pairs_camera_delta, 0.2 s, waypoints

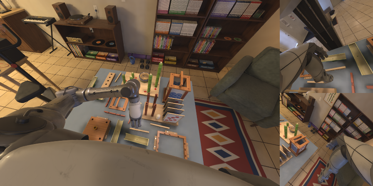R 515 -99 288, 0 57 82, 3 -82 57, 104, tips 9 -10 133, 25 112 135, 6 113 135, -11 113 131. L -39 171 615, 0 57 82, -16 -81 57, 67, tips 12 -9 134, 25 -92 136, 6 -93 135, -11 -93 131. Base. Head 12 55. Camera 771, 0 -57 -82

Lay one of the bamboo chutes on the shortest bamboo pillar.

R: position x=+0 y=+0 z=+0 thumb thumb_x=+0 thumb_y=+0 thumb_z=+0 index index_x=+0 index_y=+0 index_z=+0 middle middle_x=+0 middle_y=+0 middle_z=+0 ring ring_x=+0 ring_y=+0 ring_z=+0 | L: position x=+2 y=+45 z=-6 rotation rx=-0.1 ry=+5.2 rz=+7.7 grip=+1 thumb thumb_x=+0 thumb_y=+0 thumb_z=+0 index index_x=+0 index_y=+0 index_z=+0 middle middle_x=+0 middle_y=+0 middle_z=+0 ring ring_x=+0 ring_y=+0 ring_z=+0 | base forward=+0 left=+0 turn_left=+0.0 | head pan=+0.1 tilt=+0.0
